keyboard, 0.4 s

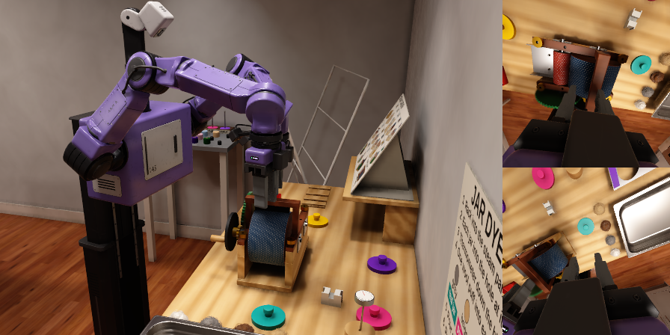R 31 384 920, 0 100 0, -51 0 -86, 32. L 64 442 1144, 0 100 1, -27 1 -96, 38. Base. Camera 695, 0 32 95, 100 0 0

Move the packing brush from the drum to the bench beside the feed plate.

L> a5 f1 s9
